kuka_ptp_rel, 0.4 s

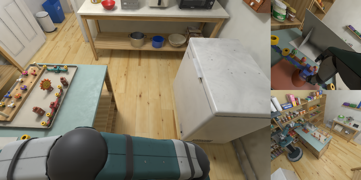R joints -93 46 76 19 7, 3 711 161, -7 3 -100, 4 100 3, 36, tips 15 12 125, 15 82 126, 6 43 74. Torso joints 687. Base. Head 0 54. Camera 12 173 768, 58 0 -81, 0 -100 0

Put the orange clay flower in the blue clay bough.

PTP_REL {A1 4.59, A2 -8.97, A3 13.75, A4 -5.80, A5 3.49}
GRIP(36.2)
